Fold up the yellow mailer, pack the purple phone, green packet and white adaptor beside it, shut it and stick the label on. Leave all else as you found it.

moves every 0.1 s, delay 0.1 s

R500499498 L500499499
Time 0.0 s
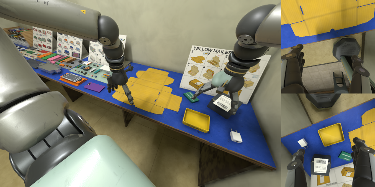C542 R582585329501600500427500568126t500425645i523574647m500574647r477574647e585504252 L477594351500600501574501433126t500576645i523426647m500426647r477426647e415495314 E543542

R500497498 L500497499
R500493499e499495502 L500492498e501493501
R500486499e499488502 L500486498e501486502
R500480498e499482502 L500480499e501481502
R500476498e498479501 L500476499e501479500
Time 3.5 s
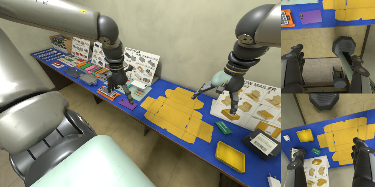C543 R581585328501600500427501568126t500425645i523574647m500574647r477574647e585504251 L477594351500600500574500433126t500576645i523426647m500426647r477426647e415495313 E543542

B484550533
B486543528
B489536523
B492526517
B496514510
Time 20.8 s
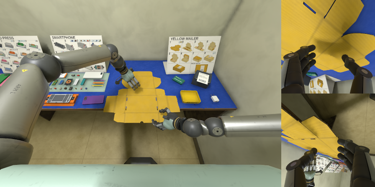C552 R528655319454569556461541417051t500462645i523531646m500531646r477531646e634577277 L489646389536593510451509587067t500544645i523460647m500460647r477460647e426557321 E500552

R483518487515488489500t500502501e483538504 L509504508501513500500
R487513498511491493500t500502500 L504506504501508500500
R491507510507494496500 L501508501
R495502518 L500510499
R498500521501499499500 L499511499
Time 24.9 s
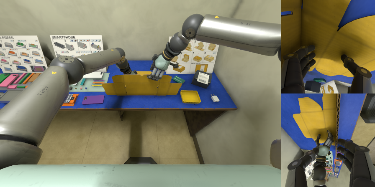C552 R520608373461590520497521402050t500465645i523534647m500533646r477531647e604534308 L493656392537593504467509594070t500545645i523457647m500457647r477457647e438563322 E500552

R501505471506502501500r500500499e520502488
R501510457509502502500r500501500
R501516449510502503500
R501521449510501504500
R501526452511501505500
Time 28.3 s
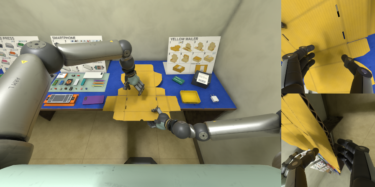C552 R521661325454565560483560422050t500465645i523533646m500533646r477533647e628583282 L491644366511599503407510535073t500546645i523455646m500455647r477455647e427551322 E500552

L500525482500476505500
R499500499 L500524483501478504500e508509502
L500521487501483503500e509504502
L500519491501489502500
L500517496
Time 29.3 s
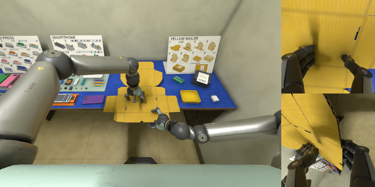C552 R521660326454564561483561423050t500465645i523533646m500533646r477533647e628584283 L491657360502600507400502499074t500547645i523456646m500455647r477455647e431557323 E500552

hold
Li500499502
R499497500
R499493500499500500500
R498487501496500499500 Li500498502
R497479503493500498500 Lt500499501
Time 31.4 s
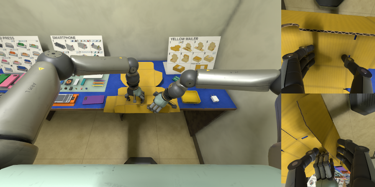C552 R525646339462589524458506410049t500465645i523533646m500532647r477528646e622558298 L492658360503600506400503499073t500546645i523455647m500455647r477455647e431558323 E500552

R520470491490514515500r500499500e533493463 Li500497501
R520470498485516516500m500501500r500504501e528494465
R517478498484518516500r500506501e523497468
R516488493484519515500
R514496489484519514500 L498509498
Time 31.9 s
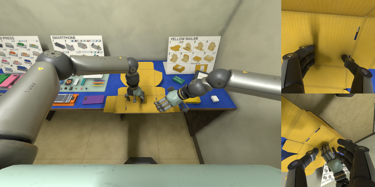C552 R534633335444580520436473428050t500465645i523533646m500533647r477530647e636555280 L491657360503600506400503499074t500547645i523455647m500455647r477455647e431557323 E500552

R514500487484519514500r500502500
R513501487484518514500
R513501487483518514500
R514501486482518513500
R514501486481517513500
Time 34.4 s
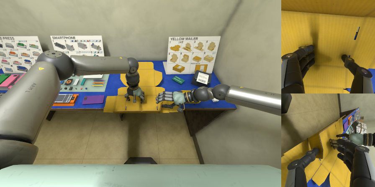C552 R532641341419557512446418519050t500465645i523533646m500533647r477533647e635565279 L491658360502600506400502499074t500547645i523455646m500455647r477455647e431558323 E500552

R470506490487494492500 Li500495502
R474511487485493489500
R481511489487494490500
R488508491490495493500t500501501
R497503496496498498500
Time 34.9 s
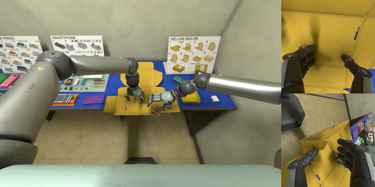C552 R521645335428569489431433529049t500466645i523533646m500533647r477533647e624565295 L492658359503600506400503499073t500546645i523455647m500455647r477455647e431558323 E500552

R504497502503502502500
R513492507510505507500
R522489510515507510500t500499500e526500468
R533490511517506510500 Lt500503501
R540493511516504508500
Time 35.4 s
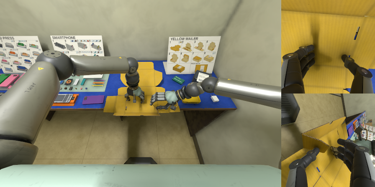C552 R530641340421560507442421521049t500466645i523533646m500533647r477533647e633564283 L491657360503600506400503499073t500546645i523455647m500455647r477455647e431558323 E500552

R543499518514498504500
R543504527512492500500
R535507538511487498500 Lt500502500i500494500
R528509546510485498500
R517512552508487499500e466501547
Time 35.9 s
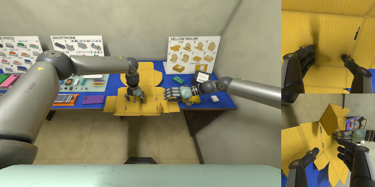C552 R551644356418557507443418493049t500466645i523533646m500533647r477533647e632564285 L491658360502600506400503499074t500546645i523455647m500455647r477455647e431558323 E500552

R508514553507489499500
R500514550507490499500
R494513543505493499500
R485510530504495499500 Lt500503500
R478505515
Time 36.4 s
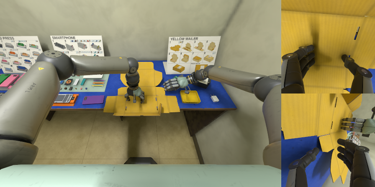C552 R551651380418557499445420474049t500466645i523533646m500533647r477533647e609569307 L491658359502600506400502499073t500546645i523455646m500455647r477455647e431558323 E500552

R476500504501500499500
R477496497
R482489490
R488483485
R490480481t500500499
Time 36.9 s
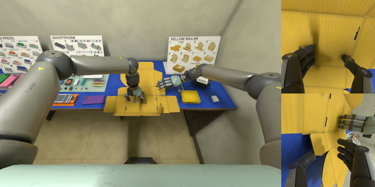C552 R541647378418558499445421474050t500465645i523533646m500533647r477533647e611567306 L491658359502600506400503499074t500547645i523455646m500455647r477455647e431558323 E500552

R487480481
R480483486501500500500
R473490492502501499500
R470500498503502497500
R469508503504502495500t500502500e487500510 Lt500503501
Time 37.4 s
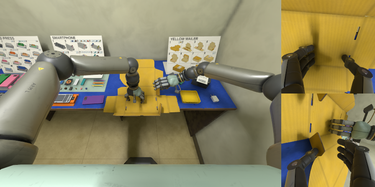C552 R530641372420559503442423472051t500464645i523533646m500533647r477533647e615564303 L491658360502600506400503499074t500547645i523455646m500455647r477455647e431558323 E500552

R473515506505503492500t500502500
R478517506506503490500 Li500494502
R485515503505502492500
R492509502503501495500
R502498499500500501500
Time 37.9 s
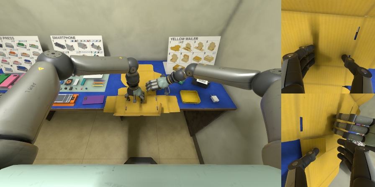C552 R521648375429569511432434469049t500466644i523533646m500533647r477533647e609564308 L492658360503600506400503499073t500546645i523455647m500455647r477455647e431558323 E500552

R512488497497499506500
R526483496494497510500t500500501
R536483495492497511500t500499501 Li500494500
R542491489492500508500
R541499480492503504500t500499500
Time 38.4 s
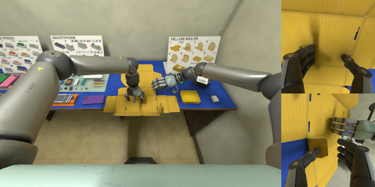C552 R535641372419559503443422475049t500466645i523533646m500533647r477533647e617564301 L491658359503600506400503499074t500547645i523455647m500455647r477455647e431558323 E500552

R536504466492508502500 Lt500503500i500493500
R529505455492511501500e538500457
R527506448491513501500e538500451
R527506446491513502500e534499447
R526506448491513502500e528497448
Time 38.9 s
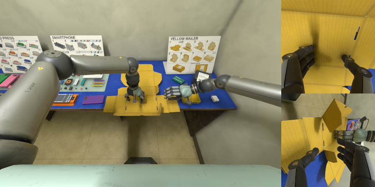C552 R552644348418557510443418499050t500465645i523533646m500533647r477533647e637564277 L491657360502600506400502499074t500547645i523455646m500455647r477455647e431557323 E500552

R523505453492512502500
R517504463494509502500
R512503474496506502500
R506501488
R501501497499500500500
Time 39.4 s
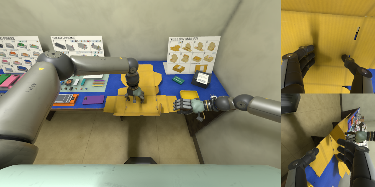C552 R561647331419555518447417516050t500465645i523533646m500533647r477533647e644562258 L491658360502600506400502499074t500546645i523455646m500455647r477455647e431558323 E500552

R499500500
hold
R499501500
R501508500
R502515502
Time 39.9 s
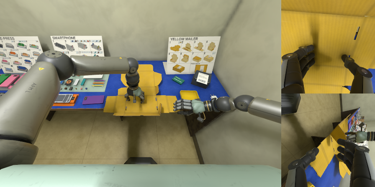C552 R561648331419556517446417516050t500465645i523533646m500533647r477533647e644563259 L491658360502600506400502499073t500546645i523455646m500455647r477455647e431558323 E500552

R503522506 Lt500504500
R504524511
R502514516
R500499519 Li500493502
R497483516
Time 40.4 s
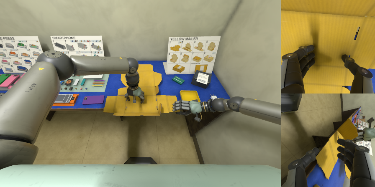C552 R563656338418555517447417516050t500465645i523533646m500533647r477533647e641567266 L491658360502600506400503499074t500547645i523455646m500455647r477455647e431558323 E500552

R495471510
R491462505 Lt500503501i500493501
R486460502
R480460501
R475463501t500502499
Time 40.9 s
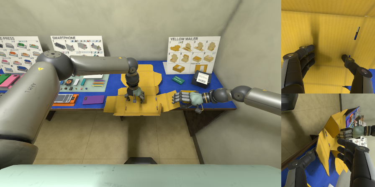C552 R557638341419556517446417516051t500464645i523533646m500533647r477533647e643562264 L491658360503600506400503499074t500547645i523455647m500455647r477455647e430558323 E500552

R470468500500500501500e499492506
R465474500500500503500
R461481499500499504500
R459488499500499506500t500502500 Li500493500
R459496499500499509500
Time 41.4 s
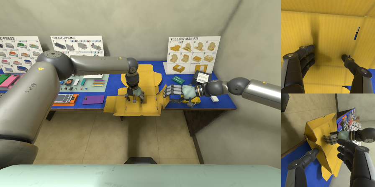C552 R538625341416551516451414515050t500466644i523533646m500533647r477533647e641561269 L491658360503600506400503499074t500547645i523455647m500455647r477455647e431558323 E500552

R460503499500499512500
R466509499500499515500 Lt500504500
R470513499501499516500e488521517
R479513499501499512500e490518513 Li500493500
R488508499500500506500t500499501
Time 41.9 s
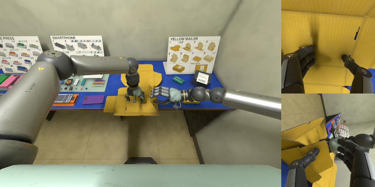C552 R521629340405529514472405514048t500467644i523533646m500533647r477533647e635570278 L491658360502600506400502499074t500547645i523455646m500455647r477455647e431557323 E500552

R503499499500501499500 Li500492500
R517492499500501493500t500498501
R531488500500501488500t500497501
R539487500500501486500
R533491500500501488500t500498500 Li500492501
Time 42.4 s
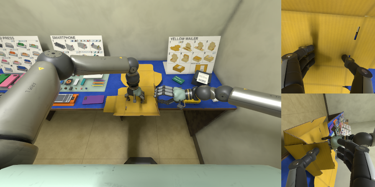C552 R533625340411542516460409515050t500465646i523533646m500533647r477533647e640563271 L491658360502600506400502499074t500547645i523455646m500455647r477455647e431557323 E500552

R523495501499500492500
R511498501
R503499500500500499500t500501499
hold
hold
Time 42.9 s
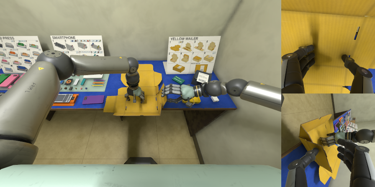C552 R540624340414548516454413515050t500465645i523533646m500533647r477533647e641561268 L491657360502600506400502499074t500547645i523455646m500455647r477455647e431557323 E500552

R505503498500500498500t500498500i500502500m500502500r500502500 L498505498t500505500i500490501m500498500r500498500
R513506495500500496500t500495500i500505500m500506500r500505500 L498499497t500506500
R521507486500500494500t500491500i500509500m500509500r500509500 L496485495502501497500i500490501
R524506478500500493500t500489500i500511500m500511500r500511500 L494469492502500495500t500501500i500494500
R517494478501500489500t500489500i500511500m500510500r500511500 L489456487502500492500t500498500i500504500
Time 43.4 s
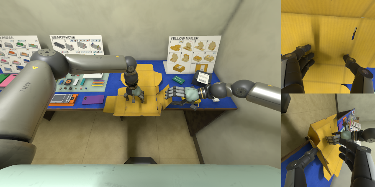C552 R548627334418555516447416515065t500458645i523541647m500541647r477541647e644559259 L490651357506600508400506499080t500551645i523445647m500454647r477454647e424554321 E500552

R505481484502499485500i500507500r500507500 L484453481503500488500i500507499
R492473497503497481500 L474460476503499484500t500498500i500507499m500499500e430488472
R481472509502496478500e487481541 L466472470502498481500e422497460
R472482519501495477500 L462483466501497479500e418506446
R467494525500495477500 L460489463501497477500e420513432
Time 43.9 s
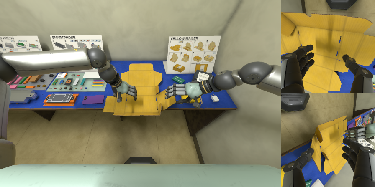C552 R544617335441579515421439509079t500451645i523548647m500547647r477548647e640551272 L477633344535593514407536497079t500549645i523452646m500453647r477454647e387550303 E500552

R463505527499495478500 L463496462501497477500e432519424
R459509529499495478500 L467497464501497476500e444519417
R458513528499495478500 L475501466500498476500e460515424
R459515527499494479500 L482503471500499476500
R467524523499495482500 L488505477500499480500
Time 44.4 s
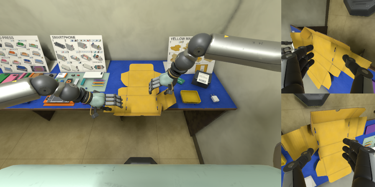C552 R525622351475597509403475501079t500451645i523548647m500547647r477548647e606540310 L462631326570569518430571495079t500549645i523453646m500453647r477454647e361558263 E500552

R477534516499497485500 L492504485500499486500
R488544508499499489500 L498502492500499493500
R494551502500500493500e468520513
R498551500501500495500
R498548499501500496500
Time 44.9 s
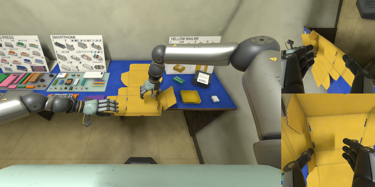C552 R518646356495600506400495499079t500451645i523548647m500547647r477548647e583548320 L460633322578560519440580494079t500549645i523453646m500453647r477454647e359559255 E500552

R498538499501500497500
R499525499
R501516498
R501509499
R502509499500500500500
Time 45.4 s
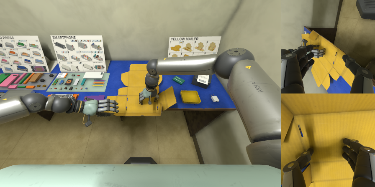C552 R517658357498600507400498499080t500450644i523547646m500547647r477548647e578555322 L460633322578560519440580494079t500549645i523453646m500453647r477454647e359559256 E500552

hold
Ri500501501
Rt500501501
hold
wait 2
Ri500501502 L502499501
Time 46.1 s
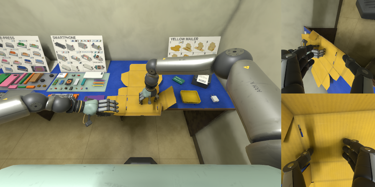C552 R517658357498600506400498499080t500450645i523548646m500547647r477548647e577555322 L460633323578560519440580494079t500549645i523453646m500453647r477454647e359559256 E500552

hold
Ri500502502
hold
L501500500
Rt500501501 L502502500500500499500t500499500i500503500m500502500r500502500
